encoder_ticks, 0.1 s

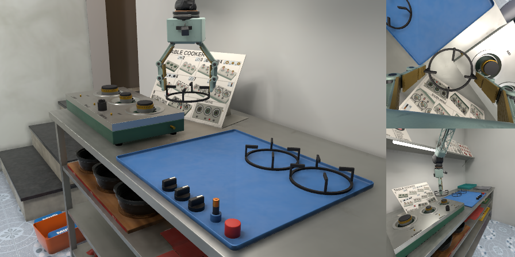R joints 9 47 86 -1 46 -53, 901 -137 164, 1 -1 -100, -70 71 -1, 157. Torso joints 148. Base. Camera 191 -1209 427, 54 79 -30, 83 -56 0
2148,2578,3031,2041,2574,1443,157,148,0,0,2048

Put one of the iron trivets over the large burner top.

2110,2563,3065,2051,2564,1473,147,148,0,0,2048
